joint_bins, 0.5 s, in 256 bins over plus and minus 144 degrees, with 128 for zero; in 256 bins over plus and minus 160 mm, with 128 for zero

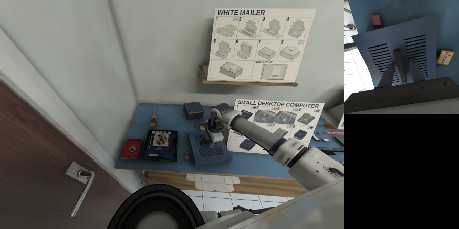R joints 108 99 -97 122 -86 80 -68, 513 -310 73, 0 -1 -100, 99 -16 0, 41. Torso joints 676. Base. Head -16 45. Camera 248 -23 620, 68 -20 -71, -28 -96 0

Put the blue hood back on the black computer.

128 128 128 128 128 128 128 2 128 128 128 128 128 128
